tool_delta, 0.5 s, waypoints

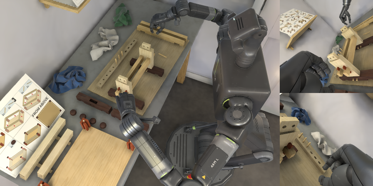R 59 1031 1124, -20 98 3, -97 -21 11, 5, tips 15 32 125, 16 61 125, 7 43 74, -10 40 66, -21 40 59. L -85 959 576, -19 90 40, 7 42 -91, 26, tips 15 -27 125, 21 -68 126, 4 -67 125, -12 -68 121, -27 -70 109. Base. Camera 1223, -3 83 55, 100 3 0

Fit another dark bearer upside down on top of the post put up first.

R500500500500500500499t500500500i500500500m500500500r500500499l500500500 L500500500500500500500t500500500r500501500l499500500 B520573341
